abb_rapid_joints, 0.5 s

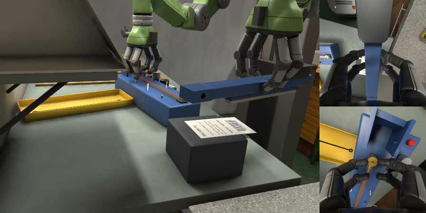R joints -21 7 42 63 123 146 -56, 518 -20 77, -1 3 -100, -94 -33 0, 18, tips 19 -16 131, 18 18 131, -18 15 130, -18 -15 130. L joints 26 -7 82 39 118 151 1, 483 396 160, 0 0 -100, 1 100 0, 29, tips 19 22 146, 18 -23 146, -18 -23 146, -18 22 146. Torso joints 821. Base. Camera 926 731 292, -50 -79 -35, -85 52 5
T_ROB_R: MoveAbsJ [-21.2,7.2,42.2,62.7,123.3,145.9,-55.8], vmax, fine, tool0;
T_ROB_R: g_MoveTo 17.7;
T_ROB_R: Set_thumb [18.5,-16.2,130.9];
T_ROB_R: Set_index [18.4,17.6,130.6];
T_ROB_R: Set_middle [-18.4,14.5,130.0];
T_ROB_R: Set_ring [-18.4,-15.0,130.3];
T_ROB_L: MoveAbsJ [26.3,-6.8,81.9,38.9,117.6,150.8,0.8], vmax, fine, tool0;
T_ROB_L: g_MoveTo 28.9;
T_ROB_L: Set_thumb [19.1,22.2,145.8];
T_ROB_L: Set_index [18.4,-22.6,145.6];
T_ROB_L: Set_middle [-18.4,-22.5,145.6];
T_ROB_L: Set_ring [-18.4,22.3,145.9];
Set_torso [821.3];
Set_base [0.0,0.0,0.0];

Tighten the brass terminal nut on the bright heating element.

T_ROB_R: MoveAbsJ [-20.9,11.2,34.6,67.7,122.8,146.5,-25.6], vmax, fine, tool0;
T_ROB_R: g_MoveTo 1.2;
T_ROB_R: Set_thumb [18.5,-9.5,128.2];
T_ROB_R: Set_index [18.4,10.3,127.4];
T_ROB_R: Set_middle [-18.4,5.1,126.2];
T_ROB_R: Set_ring [-18.4,-5.9,126.4];
T_ROB_L: MoveAbsJ [26.2,-6.9,82.1,38.9,117.5,150.9,0.8], vmax, fine, tool0;
T_ROB_L: g_MoveTo 14.2;
T_ROB_L: Set_thumb [19.2,-10.7,128.8];
T_ROB_L: Set_index [17.4,23.5,117.6];
T_ROB_L: Set_middle [-19.4,23.4,117.6];
T_ROB_L: Set_ring [-19.4,-23.7,116.9];
Set_base [0.1,0.0,0.0];
